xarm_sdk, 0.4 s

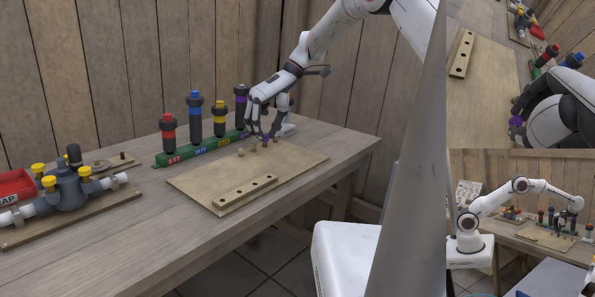R 663 271 855, -1 3 -100, -39 92 3, 17, tips 22 46 176, 33 84 178, 8 84 178, -14 58 86, -30 57 78. Base. Camera -270 280 1218, 90 12 -41, 13 -99 1
arm.set_servo_cartesian([662.5, 271.1, 854.9, 178.4, 0.0, -157.1])
arm.set_gripper_position(104)
arm.move_thumb(21.7, 45.8, 176.1)
arm.move_index(33.4, 83.6, 177.8)
arm.move_middle(8.4, 83.9, 177.9)
arm.move_ring(-13.8, 57.6, 86.3)
arm.move_little(-29.6, 57.5, 77.8)
base.move(0.0, 0.0, 0.0)

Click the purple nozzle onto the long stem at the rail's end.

arm.set_servo_cartesian([702.0, 296.5, 930.6, 178.0, 0.1, -174.2])
arm.set_gripper_position(10)
arm.move_thumb(22.7, 59.4, 173.0)
arm.move_index(32.4, 76.6, 175.8)
arm.move_middle(8.3, 76.9, 174.9)
arm.move_ring(-14.2, 59.0, 81.0)
arm.move_little(-30.1, 58.9, 72.7)
base.move(0.1, 0.0, 0.0)
